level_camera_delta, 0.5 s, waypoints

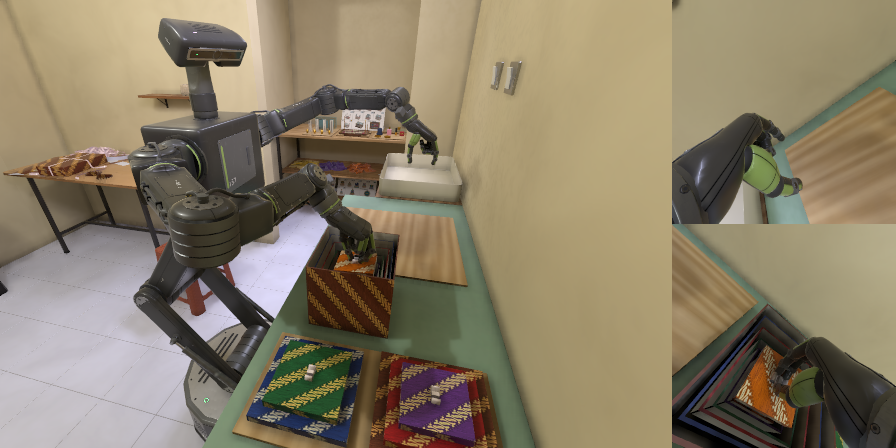R 51 427 626, 3 100 -5, 98 -4 -21, 9, tips 15 35 125, 23 59 125, 6 59 125, -9 41 59, -21 38 54. L 303 302 1037, 1 100 0, -97 1 25, 43, tips 15 -7 125, 15 -86 126, 6 -44 75, -10 -40 66, -21 -39 60. Base. Camera 581, 0 47 88, 100 0 0

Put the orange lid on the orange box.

R499504499500500500491t502516494i499493498m499492497r500500499l500500500 L500500500500500500499i500500500m500500500r500500500l500500500 B500500500
